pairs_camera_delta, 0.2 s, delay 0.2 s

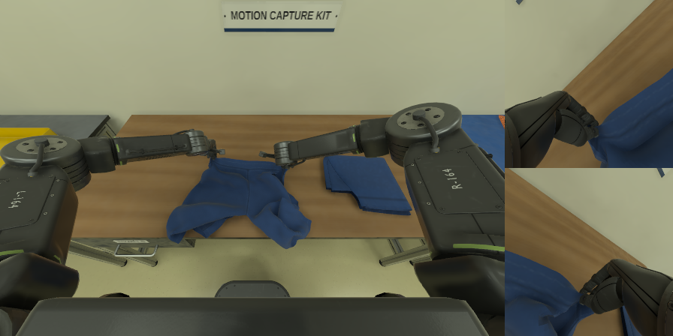R 132 -12 712, 1 60 80, 43 -72 54, 0, tips 12 34 104, 18 43 106, 2 40 105, -10 38 102, -24 40 92. L -165 -49 719, 0 59 81, 0 81 -59, 0, tips 13 -33 104, 19 -44 106, 4 -41 106, -11 -38 103, -24 -40 92. Base. Head 0 52. Camera 1439, 0 -62 -79

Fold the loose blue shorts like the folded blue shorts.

R: position x=+1 y=-30 z=-20 rotation rx=+2.5 ry=-4.8 rz=-6.8 grip=+1 thumb thumb_x=+5 thumb_y=+30 thumb_z=-17 index index_x=-3 index_y=-19 index_z=-9 middle middle_x=+3 middle_y=-9 middle_z=-5 ring ring_x=+0 ring_y=+0 ring_z=+0 little little_x=+0 little_y=+0 little_z=+0 | L: position x=-7 y=-20 z=-25 rotation rx=+1.9 ry=+0.1 rz=+0.0 thumb thumb_x=+4 thumb_y=-31 thumb_z=-16 index index_x=-3 index_y=+20 index_z=-10 middle middle_x=+0 middle_y=+11 middle_z=-6 ring ring_x=+0 ring_y=+0 ring_z=+0 little little_x=+0 little_y=+0 little_z=+0 | head pan=-0.1 tilt=+0.0
